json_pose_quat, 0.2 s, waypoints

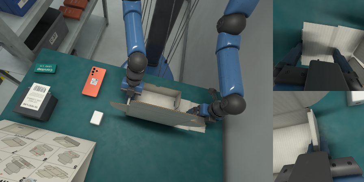R 541 -90 24, 42 0 -91, -1 -100 0, 14. L 534 263 16, 0 -7 -100, 0 -100 7, 94. Base. Camera 765 -69 687, -39 0 -92, -22 97 10
{"right": {"position": [0.541, -0.090, 0.024], "rotation": [0.001, -0.977, 0.004, -0.213], "gripper": 0.014}, "left": {"position": [0.534, 0.263, 0.016], "rotation": [0.036, 0.999, 0.001, -0.001], "gripper": 0.094}, "base": [0.000, 0.000, 0.000]}

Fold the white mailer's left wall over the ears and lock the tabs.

{"right": {"position": [0.543, -0.093, 0.016], "rotation": [0.000, -0.977, 0.005, -0.214], "gripper": 0.011}, "left": {"position": [0.534, 0.256, 0.029], "rotation": [0.047, 0.999, -0.002, -0.004]}, "base": [0.000, 0.000, -0.001]}
